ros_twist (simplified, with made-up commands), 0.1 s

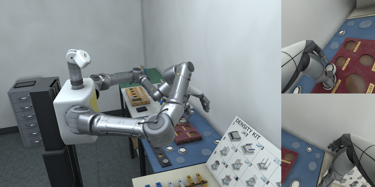R 647 -115 273, 0 0 -100, 100 0 0, 104, tips 9 -10 133, 25 112 135, 7 113 135, -11 113 131. L 657 133 76, 4 -3 -100, -94 33 -5, 11, tips 16 -31 123, 18 -70 124, 7 -48 68, -11 -46 60. Base. Camera 335 -1167 851, 4 91 -40, 100 -7 -6

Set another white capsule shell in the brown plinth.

right_twist: {linear: {x: 0.000, y: 0.000, z: 0.000}, angular: {x: 0.00, y: 0.00, z: 0.00}}
right_gripper: {position: 0.104}
right_thumb: {thumb_x: 0.000, thumb_y: 0.000, thumb_z: 0.000}
right_index: {index_x: 0.000, index_y: 0.000, index_z: 0.000}
right_middle: {middle_x: 0.000, middle_y: 0.000, middle_z: 0.000}
right_ring: {ring_x: 0.000, ring_y: 0.000, ring_z: 0.000}
left_twist: {linear: {x: -0.105, y: -0.185, z: -0.025}, angular: {x: -0.01, y: 0.00, z: -0.05}}
left_gripper: {position: 0.000}
left_thumb: {thumb_x: 0.000, thumb_y: 0.000, thumb_z: 0.000}
left_index: {index_x: 0.000, index_y: 0.000, index_z: 0.000}
left_middle: {middle_x: 0.000, middle_y: 0.000, middle_z: 0.000}
left_ring: {ring_x: 0.000, ring_y: 0.000, ring_z: 0.000}
cmd_vel: {linear: {x: 0.000, y: 0.000}, angular: {z: 0.00}}
